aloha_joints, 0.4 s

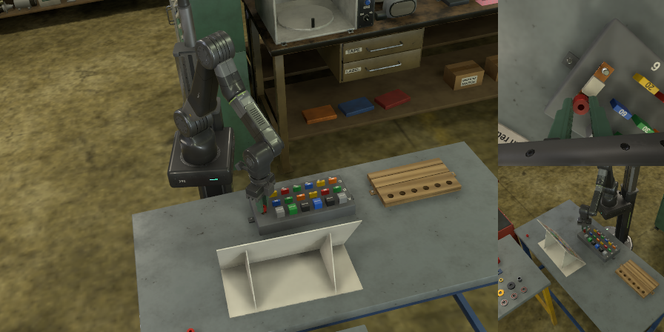R joints -42 37 92 0 50 166, 451 264 83, 0 0 -100, -83 56 0, 20. Torso joints 501. Base. Camera 1804 364 1406, -76 -7 -64, -2 100 -9
[-0.731, 0.647, 1.614, 0.001, 0.879, 2.897, 0.18, 0.501, 0.000, 0.000, 0.000]

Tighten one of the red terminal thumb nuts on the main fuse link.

[-0.731, 0.647, 1.611, 0.000, 0.883, 2.897, 0.28, 0.501, 0.000, 0.000, 0.000]
